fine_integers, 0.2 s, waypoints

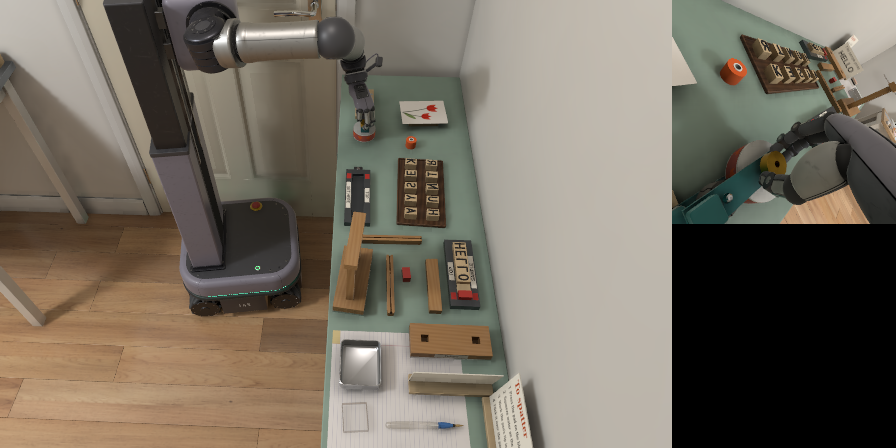R 444 -93 53, 0 0 -100, 21 -98 0, 19, tips 12 23 104, 20 54 105, 5 55 105, -8 36 47. Base. Camera 234 -1249 1075, 7 61 -79, 99 -11 0
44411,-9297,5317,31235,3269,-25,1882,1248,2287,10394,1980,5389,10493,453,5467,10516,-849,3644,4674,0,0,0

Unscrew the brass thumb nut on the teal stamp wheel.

44208,-9331,5326,28811,12513,-27,395,1172,3609,10000,1897,4821,10343,456,4795,10273,-847,3648,4666,-13,8,1
